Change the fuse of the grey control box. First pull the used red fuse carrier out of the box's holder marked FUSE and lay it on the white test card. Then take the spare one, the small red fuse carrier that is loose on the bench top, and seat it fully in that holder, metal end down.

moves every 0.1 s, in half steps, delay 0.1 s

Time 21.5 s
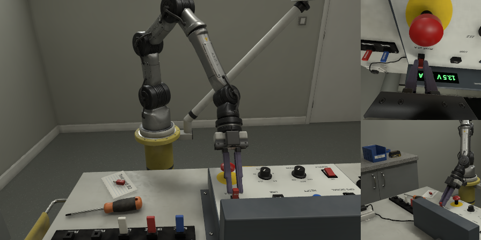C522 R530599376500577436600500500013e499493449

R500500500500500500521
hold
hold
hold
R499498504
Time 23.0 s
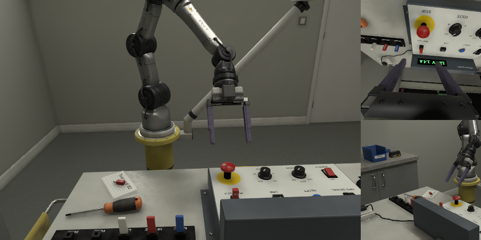C522 R530574395500576435600500500080e485479467

hold
hold
hold
hold
hold
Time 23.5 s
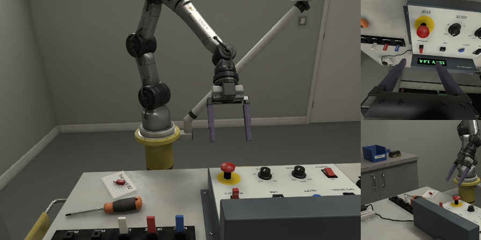C522 R530574395499577436600500500080e485479468

hold
hold
hold
hold
hold
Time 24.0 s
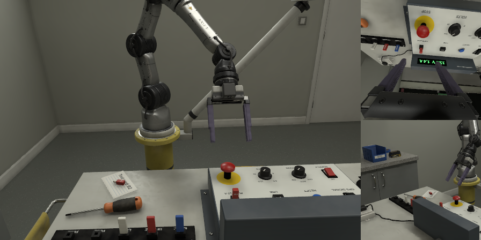C522 R530574395499577436600500500080e485479468

hold
hold
hold
hold
hold
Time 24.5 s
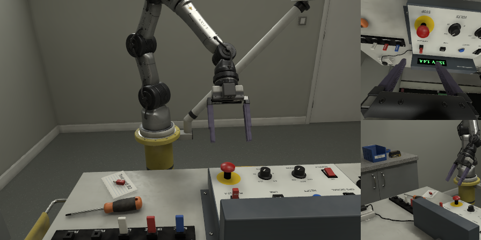C522 R530574395499577436600500500080e485479468

hold
hold
hold
hold
hold
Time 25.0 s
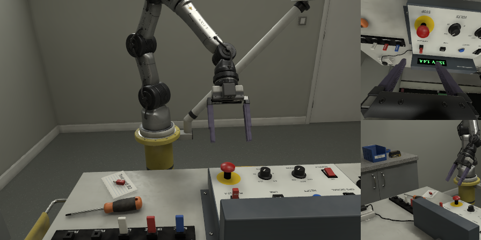C522 R530574395499577436600500500080e485479468

done
